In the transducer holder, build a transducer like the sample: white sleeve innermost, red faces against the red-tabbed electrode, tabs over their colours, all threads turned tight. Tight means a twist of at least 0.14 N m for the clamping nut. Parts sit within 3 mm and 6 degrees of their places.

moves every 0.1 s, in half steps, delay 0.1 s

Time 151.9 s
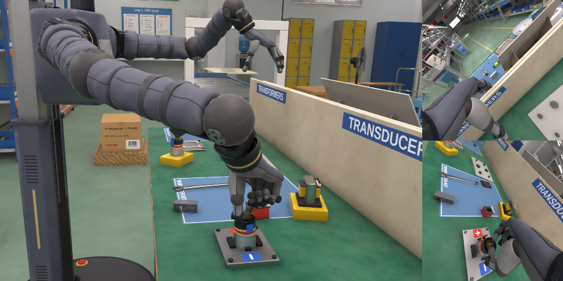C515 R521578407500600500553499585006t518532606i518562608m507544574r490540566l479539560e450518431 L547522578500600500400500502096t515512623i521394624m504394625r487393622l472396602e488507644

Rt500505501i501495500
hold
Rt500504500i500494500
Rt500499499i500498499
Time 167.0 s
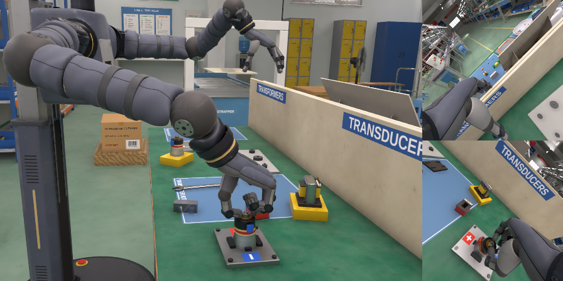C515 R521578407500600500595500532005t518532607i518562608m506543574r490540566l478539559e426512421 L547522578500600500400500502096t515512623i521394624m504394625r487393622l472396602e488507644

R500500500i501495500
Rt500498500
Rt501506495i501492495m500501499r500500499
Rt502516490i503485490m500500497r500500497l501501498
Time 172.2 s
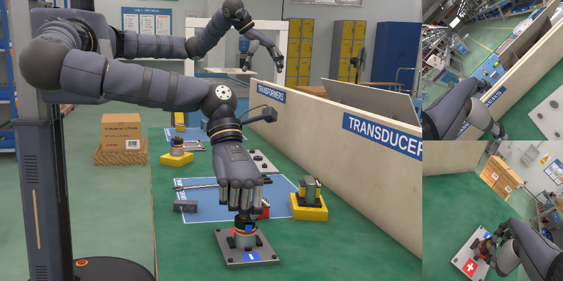C515 R519578407501600500527500404002t517534607i519557608m506545562r490543556l478542551e433514423 L546522578500600500400500502096t515512623i521394624m504394625r487393622l472396602e488507644

hold
R501510497
hold
hold
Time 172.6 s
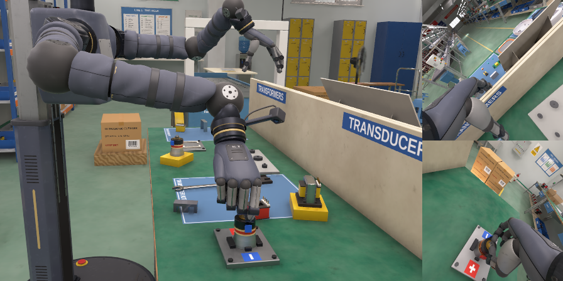C515 R519578407501600500520500402002t517534606i519557608m506545562r490543556l478542551e435515424 L546522578500600500400500502096t515512623i521394624m504394625r487393622l472396602e488507644

R501510497500502500500
R501510497500512500500
R502510499501522502500
R502510499501528502500
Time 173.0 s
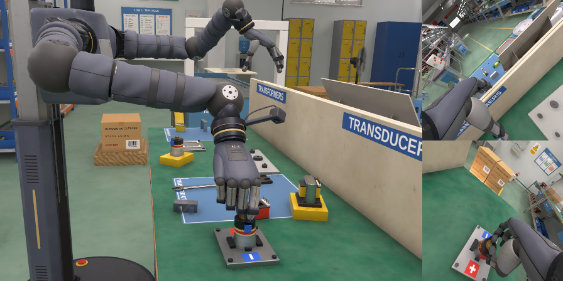C515 R519578407501600500514500401002t517534607i519557608m506545562r490543556l478542551e436516424 L546522578500600500400500502096t515512623i521394624m504394625r487393622l472396602e488507644

R502510499501530502500
R502510499501520502500
hold
R501510497500502500500t506523486i505479483
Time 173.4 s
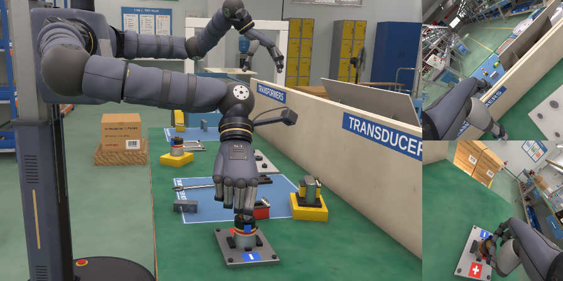C515 R519578407500600500498500400002t517534606i519557608m506545562r490543556l478542551e440517426 L546522578500600500400500502096t515512623i521394624m504394625r487393622l472396602e488507644

hold
hold
R501510497501506502500
R501510497501516502500
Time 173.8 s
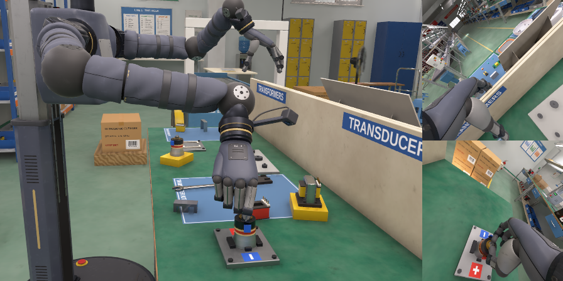C515 R519578407501600500497500400002t517534606i519557608m506545562r490543556l478542551e440517426 L546522578500600500400500502096t515512623i521394624m504394625r487393622l472396602e488507644

R501508497501524502500
R502510499500528500500
R502510499500526500500
hold
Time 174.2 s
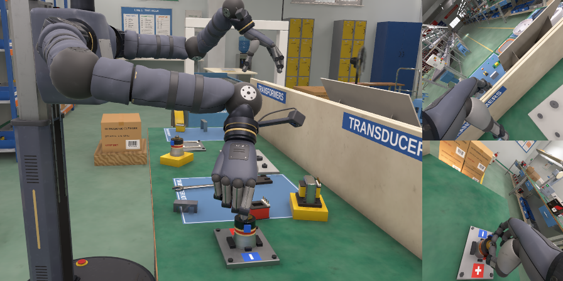C515 R519578408501600500480500402002t517534606i518557608m506545562r490543556l478542551e444518428 L546522578500600500400500502096t515512623i521394624m504394625r487393622l472396602e488507644

hold
hold
R501510497501506502500
R501510497501516502500
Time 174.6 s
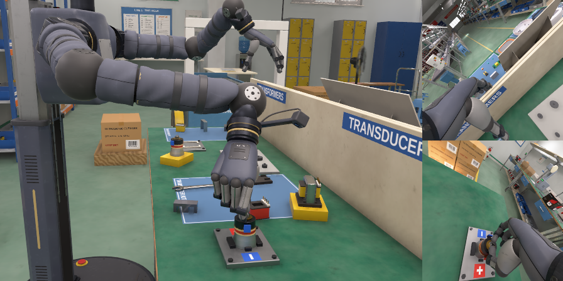C515 R519578408501600500476500403002t517534606i518557608m506545562r490543556l478542551e445519429 L546522578500600500400500502096t515512623i521394624m504394625r487393622l472396602e488507644

R501510497500526500500
R501510497500530500500
R501510497501526502500
hold
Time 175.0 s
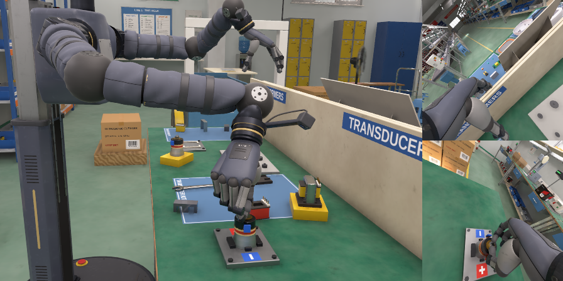C515 R519578408501600500460500409002t517534606i518557608m506545562r490543556l478542551e450520431 L546522578500600500400500502096t515512623i521394624m504394625r487393622l472396602e488507644

hold
hold
R501510497500506500500
R501510497500516500500
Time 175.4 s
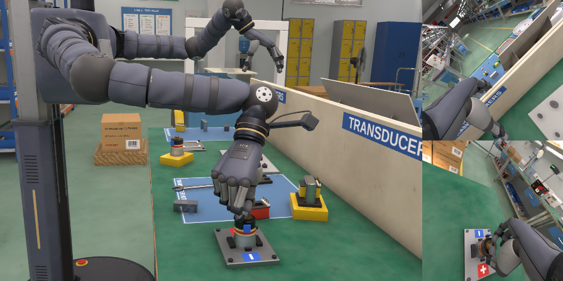C515 R519578408501600500456500410002t517534606i518557608m506545562r490543556l478542551e450520432 L546522578500600500400500502096t515512623i521394624m504394625r487393622l472396602e488507644

R501510497501526502500
R501510497501530502500
R501510497500524500500
R501510497500514500500
